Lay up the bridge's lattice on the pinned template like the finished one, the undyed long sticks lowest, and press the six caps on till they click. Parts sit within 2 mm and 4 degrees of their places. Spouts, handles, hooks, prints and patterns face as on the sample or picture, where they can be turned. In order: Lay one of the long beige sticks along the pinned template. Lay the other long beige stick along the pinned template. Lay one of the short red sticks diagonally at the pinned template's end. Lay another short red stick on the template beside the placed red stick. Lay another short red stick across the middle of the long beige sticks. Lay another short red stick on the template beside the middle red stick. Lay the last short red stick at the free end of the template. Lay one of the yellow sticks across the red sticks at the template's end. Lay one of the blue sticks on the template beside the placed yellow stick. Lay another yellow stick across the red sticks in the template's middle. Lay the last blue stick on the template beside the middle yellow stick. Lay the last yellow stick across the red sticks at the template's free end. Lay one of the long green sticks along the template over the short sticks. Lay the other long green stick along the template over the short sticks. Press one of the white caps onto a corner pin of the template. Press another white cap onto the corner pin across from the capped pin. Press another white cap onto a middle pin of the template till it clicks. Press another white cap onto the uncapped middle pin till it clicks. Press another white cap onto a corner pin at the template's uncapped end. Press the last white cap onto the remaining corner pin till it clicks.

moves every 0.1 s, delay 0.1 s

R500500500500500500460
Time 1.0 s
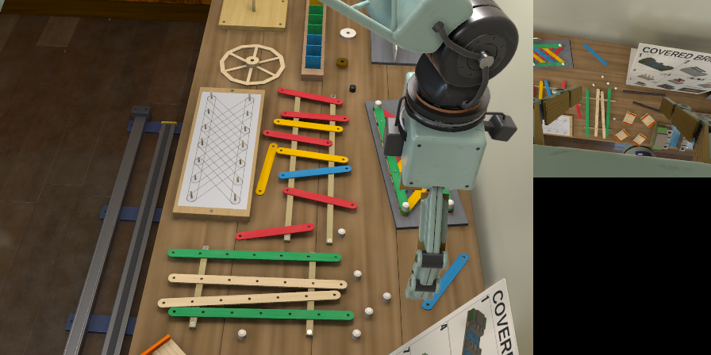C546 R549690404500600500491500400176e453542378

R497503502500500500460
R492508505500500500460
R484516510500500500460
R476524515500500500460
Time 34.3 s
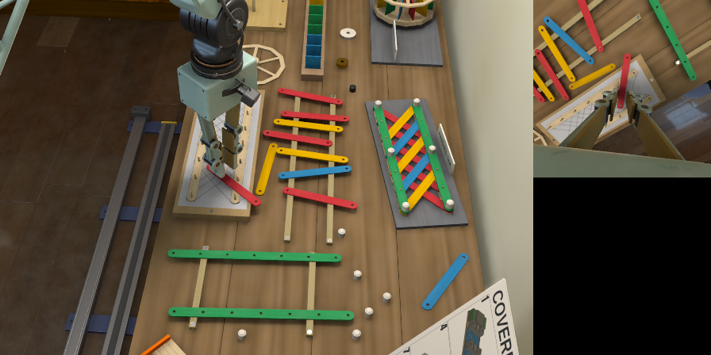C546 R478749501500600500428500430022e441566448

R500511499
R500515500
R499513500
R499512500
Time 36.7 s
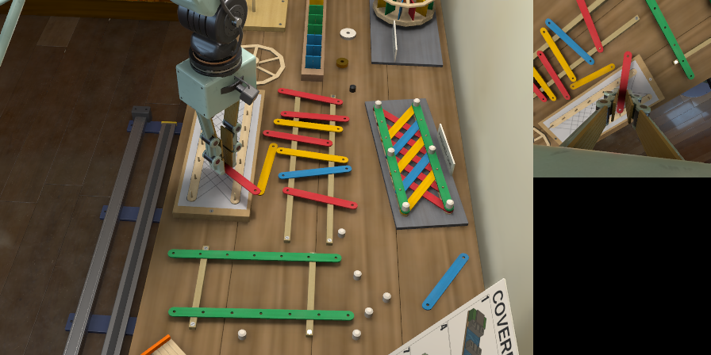C546 R478747500500600501427500431018e440564447

R480500510499509500500
R485513508500507500500
R492517504500504500500
R497512502
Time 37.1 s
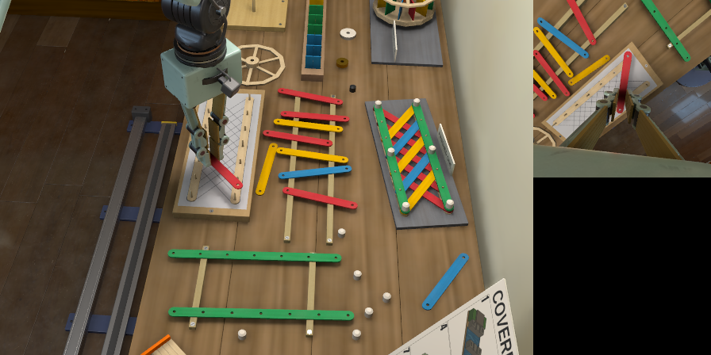C546 R471747504500600500420500440018e436564450

R500505500
hold
hold
R500500500
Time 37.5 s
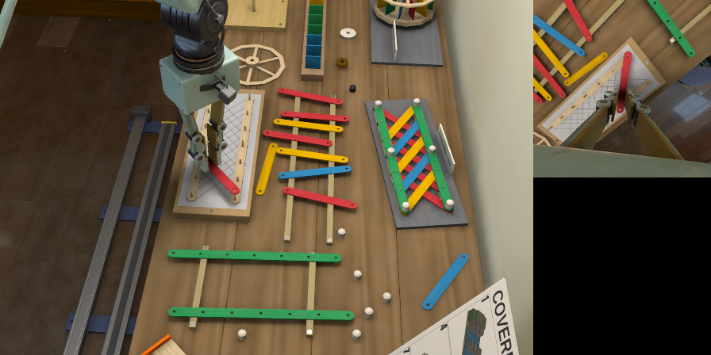C546 R471750505500600500419500441018e437566452

hold
R500501500
R500502500
R500504500
R500505500
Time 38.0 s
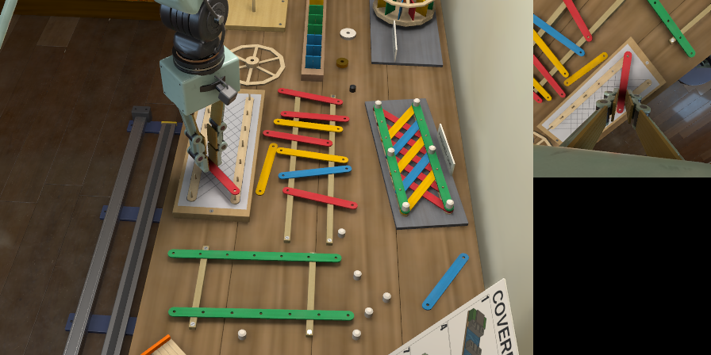C546 R471751505500600500419500441018e437566452

R500507500
R500508500
R500508501
R500508500
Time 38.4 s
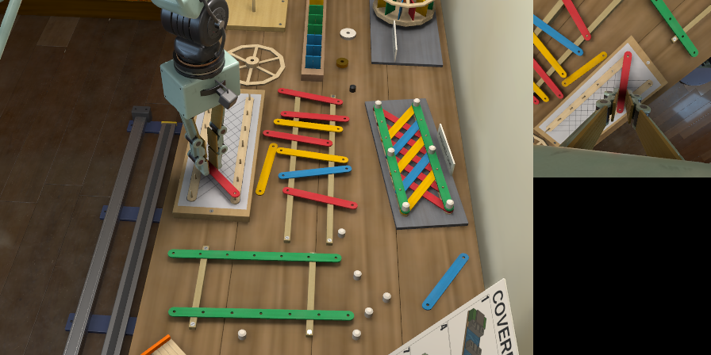C546 R471753505500600500419500441018e438568453

R500506500
R500504500
hold
R500501500
